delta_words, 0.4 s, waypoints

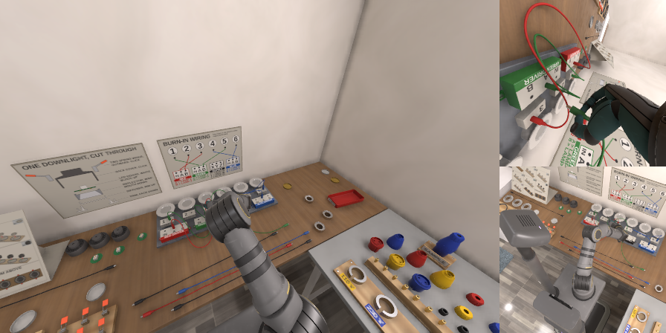R -195 624 584, -39 50 77, -90 -7 -42, 1, tips 16 29 90, 16 47 91, 5 38 52. Base. Camera 756, 0 57 82, 100 0 0

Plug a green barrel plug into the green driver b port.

R down 52 away 6 tipaway 0 close 1t501514492i503486490m500500500 B500500500
